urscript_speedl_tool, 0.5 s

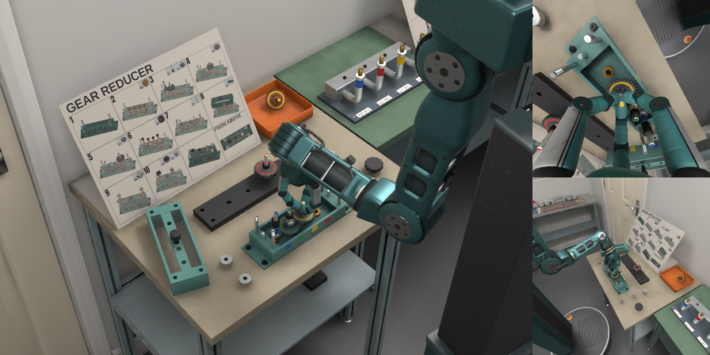R 64 1170 1092, 0 100 0, -47 0 -88, 6, tips 0 -11 153, 10 6 153, -9 5 152. Base. Camera 1243, -1 71 71, 100 1 0

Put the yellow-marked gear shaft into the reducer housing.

speedl(in_tool([0.001, 0.000, 0.001, 0.00, 0.00, 0.00]), a=5)
rq_move(219)
set_thumb([0.000, -0.016, 0.001])
set_index([0.012, 0.008, 0.001])
set_middle([-0.016, 0.010, 0.000])
set_base([0.000, 0.000, 0.000])
